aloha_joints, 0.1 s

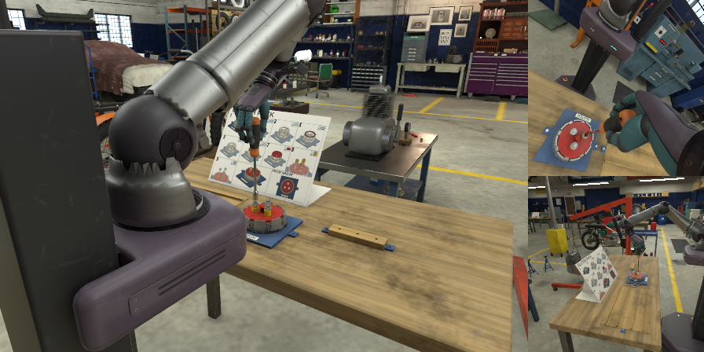R joints 5 57 50 67 -17 102 -137, 490 186 255, 0 -1 -100, -100 3 0, 25, tips 15 26 124, 24 66 125, 6 66 125, -10 43 56, -22 42 51. Torso joints 797. Base. Camera -222 -419 489, 73 59 -34, 63 -78 0
[0.092, 0.988, 0.876, 1.165, -0.295, 1.774, -2.391, 0.26, 0.015, 0.026, 0.124, 0.024, 0.066, 0.125, 0.006, 0.066, 0.125, -0.010, 0.043, 0.056, -0.022, 0.042, 0.051, 0.797, 0.000, 0.000, 0.000]

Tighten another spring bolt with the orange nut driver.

[0.098, 0.988, 0.878, 1.172, -0.296, 1.763, -2.395, 0.11, 0.016, 0.042, 0.119, 0.023, 0.059, 0.123, 0.006, 0.059, 0.123, -0.010, 0.043, 0.056, -0.021, 0.042, 0.051, 0.797, 0.000, 0.000, 0.000]
